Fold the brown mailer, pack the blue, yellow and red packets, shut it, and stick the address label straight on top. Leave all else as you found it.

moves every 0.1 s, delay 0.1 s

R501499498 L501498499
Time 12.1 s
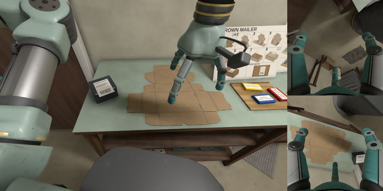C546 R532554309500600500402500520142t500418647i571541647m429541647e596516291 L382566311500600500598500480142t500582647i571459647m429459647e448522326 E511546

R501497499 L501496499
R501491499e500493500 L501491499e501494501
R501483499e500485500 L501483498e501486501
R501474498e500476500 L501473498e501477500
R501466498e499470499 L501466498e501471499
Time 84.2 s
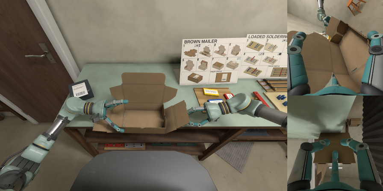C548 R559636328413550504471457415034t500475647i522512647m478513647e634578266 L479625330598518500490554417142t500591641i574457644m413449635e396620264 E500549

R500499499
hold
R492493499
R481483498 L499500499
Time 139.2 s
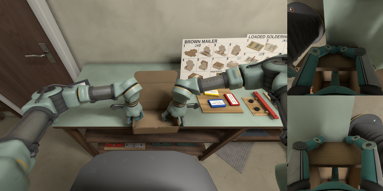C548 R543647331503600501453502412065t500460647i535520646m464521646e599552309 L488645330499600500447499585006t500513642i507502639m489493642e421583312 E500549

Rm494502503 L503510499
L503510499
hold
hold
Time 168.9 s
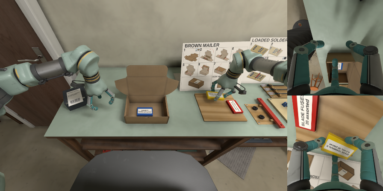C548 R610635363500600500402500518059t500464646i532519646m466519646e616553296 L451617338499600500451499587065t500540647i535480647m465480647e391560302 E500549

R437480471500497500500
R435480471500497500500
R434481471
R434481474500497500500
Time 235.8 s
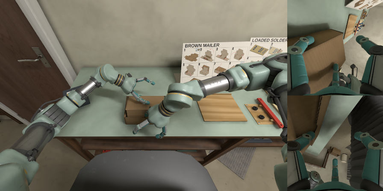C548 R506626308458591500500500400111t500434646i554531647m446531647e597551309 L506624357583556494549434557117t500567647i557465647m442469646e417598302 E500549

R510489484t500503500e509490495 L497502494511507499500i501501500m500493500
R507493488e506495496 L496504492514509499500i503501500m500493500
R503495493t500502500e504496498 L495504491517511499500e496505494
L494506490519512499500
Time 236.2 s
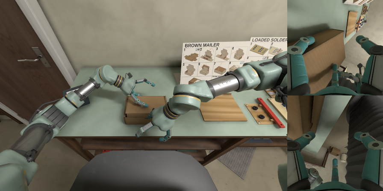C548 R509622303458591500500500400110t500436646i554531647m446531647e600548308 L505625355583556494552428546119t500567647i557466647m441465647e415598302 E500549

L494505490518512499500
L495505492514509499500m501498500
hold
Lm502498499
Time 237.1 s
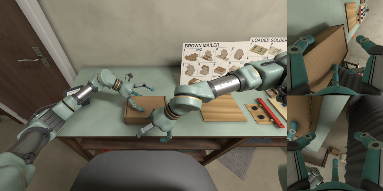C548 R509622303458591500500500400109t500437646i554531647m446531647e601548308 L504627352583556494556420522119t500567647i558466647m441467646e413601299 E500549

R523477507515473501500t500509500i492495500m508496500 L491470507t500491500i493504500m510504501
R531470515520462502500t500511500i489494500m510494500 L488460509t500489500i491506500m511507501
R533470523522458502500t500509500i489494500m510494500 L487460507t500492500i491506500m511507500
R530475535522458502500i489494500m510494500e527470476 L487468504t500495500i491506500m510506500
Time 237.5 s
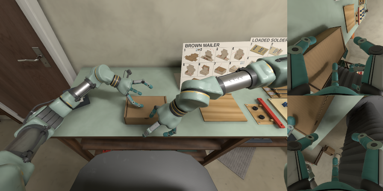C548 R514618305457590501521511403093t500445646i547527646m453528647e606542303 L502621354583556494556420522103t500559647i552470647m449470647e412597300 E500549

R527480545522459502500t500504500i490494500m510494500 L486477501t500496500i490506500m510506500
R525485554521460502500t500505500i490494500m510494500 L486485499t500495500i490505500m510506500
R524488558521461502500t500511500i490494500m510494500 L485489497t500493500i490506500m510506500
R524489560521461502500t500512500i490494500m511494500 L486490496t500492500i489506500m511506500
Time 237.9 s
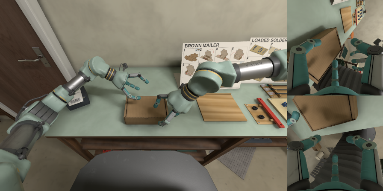C548 R523611318454589502560532426070t500452646i535520647m464521647e613535297 L497613355583556494556420522081t500553647i541477647m461477647e408592302 E500549

R524490561521461502500t500511500i495497500m510495500 L486491495t500489500i489506500m505503500
R525490562521460502500t500511500i491495500m511494500 L486491495t500488500i489506500m509505500
R525490563521459502500t500511500i496498500m505497500 L486491495t500488500i490506500m505503500
R521492551518466502500t500511501i496497500m505497500 L488493496t500487500i495503500m505503500
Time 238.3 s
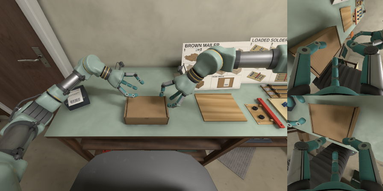C548 R531608337452588502582546465045t500466646i525515647m476514647e615536296 L493610354583556494556420522056t500541647i529483647m471483647e405591300 E500549

R513494532512478502500t500504500m502499499 L492495497t500488500i496502500m505503500
Rt500499499i497498499m504498499 Lt500499499i497502499m503502499
Rt500503500i497498500m501499500 Lt500501499i497502499m504503499
Rt500503500i499500500m501499500 Lt500498499m502501499
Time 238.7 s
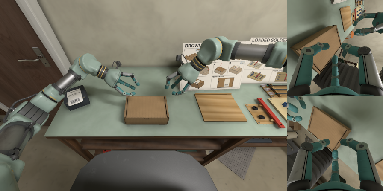C548 R537606350450586500586550497032t500474646i521512647m481511646e613539298 L490609353583556494556420522037t500527647i522487647m477487647e402590299 E500549

hold
Rt500502500i499500500 Lt500496500
Rt500501500m501499500
hold
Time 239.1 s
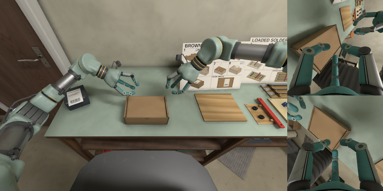C548 R537606351450586500586550499028t500478646i520511646m482511646e613539298 L490609353583556494556420522033t500525646i520488646m479488646e402590299 E500549

Rm499500500 Lt500501500i501499500m499499500
Rm499501500 L500498498501500499500t500500501m499500501
L501498498502499498500
L501498498503498496500
L501498498503497494500e496505494
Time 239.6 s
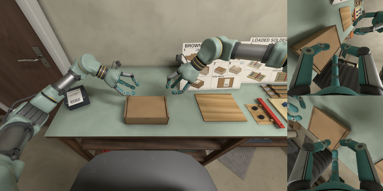C548 R537606350450586500586550499028t500478646i519511646m481511646e613539298 L490608353583555495555419521034t500525647i521488646m478487647e402590299 E500549

L501497498504497492500
L501496498505496491500e491505490
L502495498506495489500e489507488
L501494498507493487500e487507486
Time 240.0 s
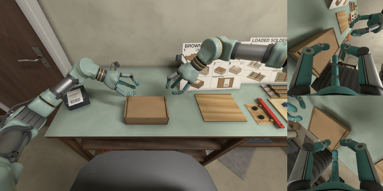C548 R537606350450586500586550499028t500478646i519511646m481511646e613540298 L491608353588548500547414519034t500525647i521487646m478488647e400593296 E500549

L499492498507491486500e486509483
L498490497506490485500e485509481
L495489497506488484500e484509479
L493488498505487483500e483509477
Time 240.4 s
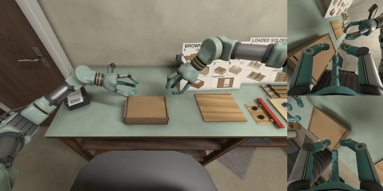C548 R537606350450586500586550499028t500478646i519511646m481511646e613540298 L491605353593534512532407517034t500525647i521487646m478488647e395595291 E500549

L490487499505485483500e482509475
L486487499504483483500e482508474
L482488499503481483500e481508472
L477489500501479484500e481506471
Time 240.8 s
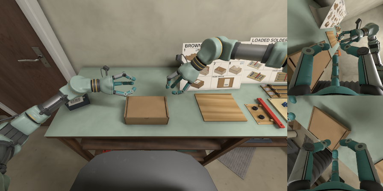C548 R537606351450586500586550499028t500478646i519511646m481511646e613540299 L488601354595516528512402516034t500525647i521487646m478488647e389597283 E500549

L472491500500477485500e481505470
L468493500498475486500e481503469
L464497500497474487500e482502469
L460501499495473489500
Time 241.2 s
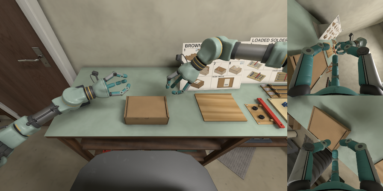C548 R537606351450586500586550499028t500478646i519511646m481511646e613540299 L479598355586501551492402517034t500525647i521487646m478488647e382598274 E500549

L457506497494473491500e483498470
L454511495493472493500e483497470
L453516492491472495500e485497471
L451519489490472498500e485494472
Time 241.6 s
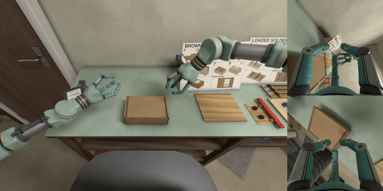C548 R537606351450586500586550499028t500478646i519511646m481511646e613540299 L465600355567498574477405519034t500525647i521487646m478488647e375597264 E500549

L451522486489473500500
L451525482488474502500
L453526479487476504500
L454526476487477506500
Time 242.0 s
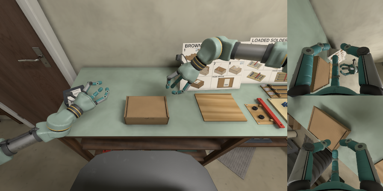C548 R537606351450586500586550499028t500478646i519511646m481511646e613540299 L448608352544508590470407523034t500525647i521487646m478488647e370594255 E500549

L457526474487479507500
L460524472487481508500
L463522471488483509500
L466520471488485509500
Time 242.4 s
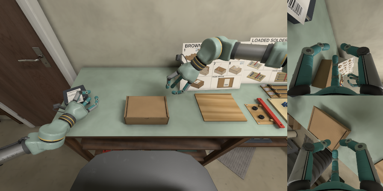C548 R537606351450586500586550499028t500478646i519511646m481511646e613540299 L434617345522523595471409529034t500525647i521487646m478488647e366590248 E500549

L470517472489487509500
L474514474490489509500
L478512476491491508500
L482509479493492507500
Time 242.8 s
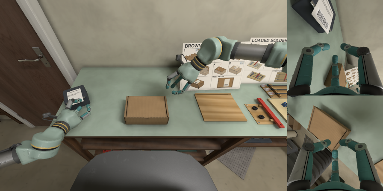C548 R537606351450586500586550499028t500478646i519511646m481511646e613540299 L424623336506536593476410536034t500525647i521487646m478488647e364586244 E500549

L486507483494494505500
L490504487496496504500
L493502492
hold
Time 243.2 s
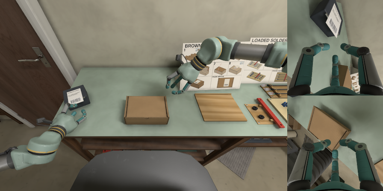C548 R537606351450586500586550499028t500478646i519511646m481511646e613540299 L419626331498541591478411540034t500525647i521487646m478488647e362584242 E500549

L499499497499499501500
hold
hold
hold
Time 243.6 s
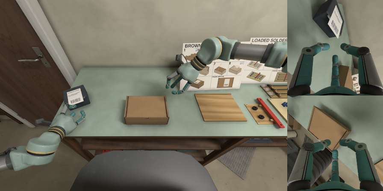C548 R537606351450586500586550499028t500478646i519511646m481511646e613540299 L418626331496542590479411541034t500525647i521487646m478488647e362584242 E500549

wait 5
L493509514501500500500
L485519530502500500500t500499500m501500500
L480522539
L480518539
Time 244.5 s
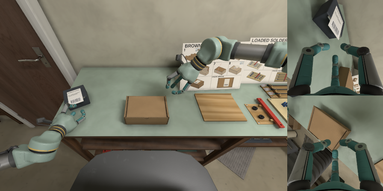C548 R537606351450586501586550499028t500478646i519511646m481511646e613540299 L417628334496542591479411540034t500525647i521487646m478488647e363585243 E500549

L482510534
L484503529t500497500i497502501m503502500
L489499520t500496498i497502499m505503498
L494498511t500498500i498501500m502501500
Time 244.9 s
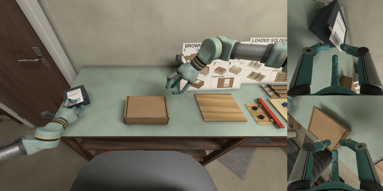C548 R537606351450586500586550499028t500478646i519511646m481511646e613540299 L411633346496541591479411539032t500523647i521488646m479488647e364587246 E500549

Li499501500
hold
L500499500
Lt500497500i497502500m503502500
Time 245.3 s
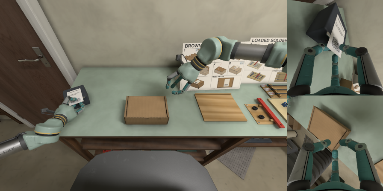C548 R537606351450586500586550499028t500478646i519511646m481511646e613540299 L409633349496541591479411539027t500522647i519489647m481489647e364587247 E500549

Lt500496498i495503498m505503498
L500498499t500498500i498501500m502501500
hold
Lt500498501i499501501m502501501
L501497499t500497499i496502499m504502499
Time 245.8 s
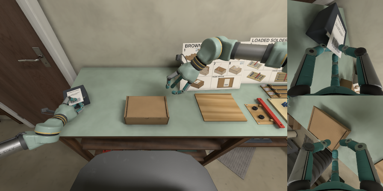C548 R537606351450586500586550499028t500478646i519511646m481511646e613540299 L409633349496541591479411539021t500519647i516491646m484491646e364587247 E500549

Lt500498500i498501500m502501500
hold
hold
Lt500497500i498501500m502501500
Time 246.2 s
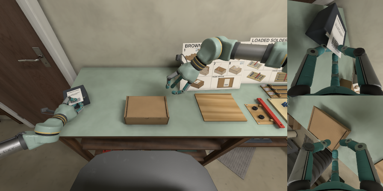C548 R537606351450586500586550499028t500478646i519511646m481511646e613540299 L409633349496541591479411539017t500516647i514492646m486492647e364587248 E500549

L500498499t500496498i495503498m505503498
Lt500498500i498501500m502501500
Lt500496499i496502498m504503498
Lt500499501i499500501m501501501
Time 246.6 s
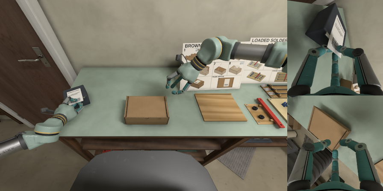C548 R537606351450586500586550499028t500478646i519511646m481511646e613540299 L409633349496541591479411539009t500513646i511494646m489494646e364587248 E500549

Lt500499499i498501499m502501499
L500498499t500495497i493504496m507504496
Lt500490495i487508492m513508492
Lt500489494i488507492m513508491
Lt500490495i490506494m511507493
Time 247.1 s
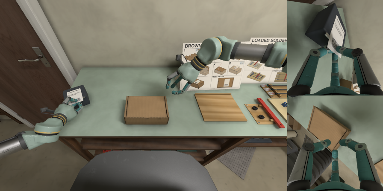C548 R537606351450586500586550499028t500478646i519511646m481511646e613540299 L409632350496541591479410539001t500510645i506497643m493496644e364586248 E500549

L500498499m511507493
hold
hold
Li490505494
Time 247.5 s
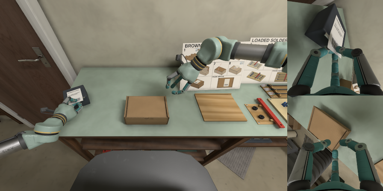C548 R537606351450586500586550499028t500478646i519511646m481511646e613540299 L409632350496541591479410539000t500510645i506497643m494496644e364586248 E500549

hold
hold
L500491500
L500482501
L499475501
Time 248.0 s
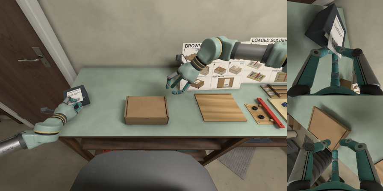C548 R537606351450586500586550499028t500478646i519511646m481511646e613540299 L409632350496541591479411539000t500510645i505497643m494496644e364586248 E500549

L500471501
L500469499
L502467498
L503464495
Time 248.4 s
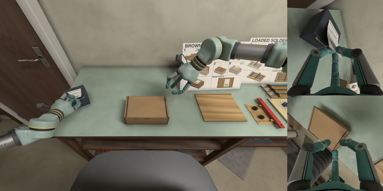C548 R537606351450586500586550499028t500478646i519511646m481511646e613540299 L409624350496541591479411539000t500509645i505498643m494497644e363582248 E500549

L504464493
L503472494
hold
hold
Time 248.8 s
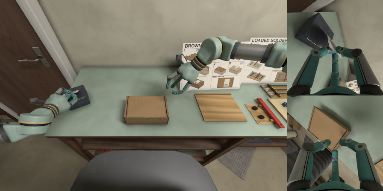C548 R537606351450586500586550499028t500478646i519511646m481511646e613540299 L409614349496541591479410539000t500509645i505498643m494497644e361576248 E500549

L501497498
hold
hold
L522498496500504500500
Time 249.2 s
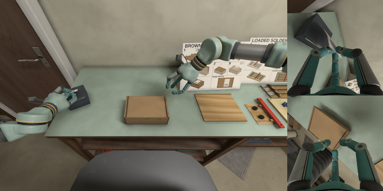C548 R537606351450586500586550499028t500478646i519511646m481511646e613540299 L409612349496541591479411539000t500509645i505498643m494497644e361575248 E500549

L543498493500507500500
L562499491500509500500
L568499491501510500500
L570498491501510500500
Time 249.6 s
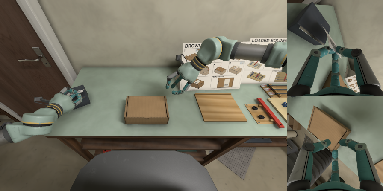C548 R537606351450586500586550499028t500478646i519511646m481511646e613540299 L419612347501541591481411541000t500509645i505498643m494497644e363581251 E500549

L570498491500510500500
L571498490500510500500
L571498490500511500500
L571499490500511500500
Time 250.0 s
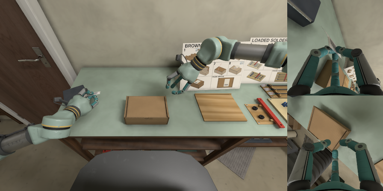C548 R537606351450586500586550499028t500478646i519511646m481511646e613540299 L441612344511541591485411542000t500509645i505498643m494497644e372594260 E500549

L570498490500511500500
L570499490500511500500
L570498490500510500500
L570499490500510500500
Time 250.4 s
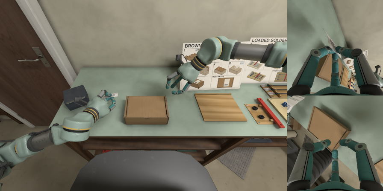C548 R537606351450586500586550499028t500478646i519511646m481511646e613540299 L464612341521541589491411544000t500509645i505498643m494497644e386606270 E500549

R499499499 L570498490500510500500
R496500499 L568498491501511500500
R493501499 L565499491501511500500
R488502499 L556501491500510500500
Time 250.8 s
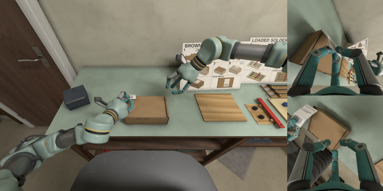C548 R536606351450586500586550499028t500478646i519511646m481511646e612540299 L486612338531541586496411544000t500509645i505498643m494497644e403615279 E500549

R484504499 L546502491500508500500
R478505499 L533504492
R473507499 L522506493
R468508499500500499500 L512508493
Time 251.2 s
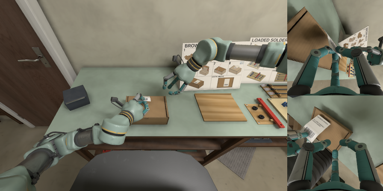C548 R532608351450586500586550499028t500478646i519511646m481511646e609540301 L502613336539541583500410544000t500509645i505498643m494497644e416619283 E500549

R464510499 L505509493
R461511500e470505519 L501510494
R460512499e468505519 L499511494
R462512499501499500500 L499513494
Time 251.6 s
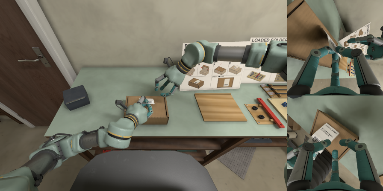C548 R522611351450587500587550499028t500478646i519511646m481511646e603542306 L505616334539541582500410544000t500509645i505498643m494497644e418621282 E500549

R466513498 L499514494
R470512497 L500515494
R474512497 L500516495
R478512497 L500516496
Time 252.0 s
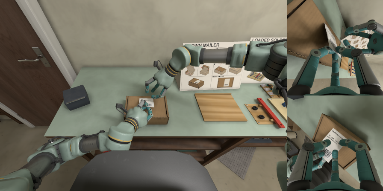C548 R511615351451587500587549500028t500478646i519511646m481511646e594543311 L505621333539541582500410544000t500509645i505498643m494497644e417622279 E500549

R483511497 L500514497
R489508498 L500509498
R494504498
hold
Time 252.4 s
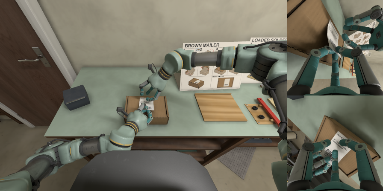C548 R505619351451587500587549500028t500478646i519511646m481511646e590545313 L505626332539541582500410544000t500509645i505498643m494497644e416623277 E500549

hold
hold
R500504498 L500499499
R500510498 L500499500
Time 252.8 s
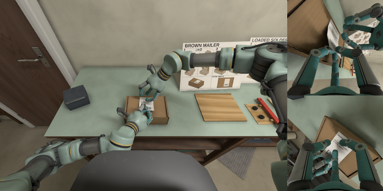C548 R504620351450587500587550500028t500478646i519511646m481511646e589546313 L505626332539541582500410544000t500509645i505498643m494497644e416623277 E500549

R500514498
R500515498 L501499500
R500514498
R500513498
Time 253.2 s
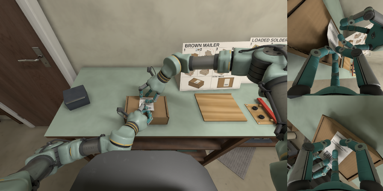C548 R504624351450587500587550500028t500478646i519511646m481511646e589548314 L505626332539541582500410544000t500509645i505498643m494497644e416623277 E500549

R500511498 L500498499
R500509499
Lt500492496i491504495m510505494
Lt500494497i494503496m507504496
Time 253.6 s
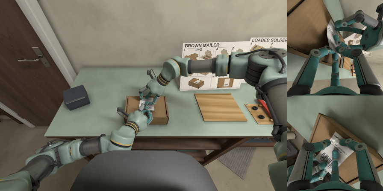C548 R504628351450587500587550500027t500478646i519511646m482510646e588551314 L505626332539541582500410545000t500509645i505497643m494497644e416623277 E500549

R499502498m499502501 Lt500498499i498501499m503501499
Lt500501500i501500500m499500500
Rm499503502 Lt500502500i502499500m498499500
Ri501501501m498503502 Lt500503500i503499500m498499500
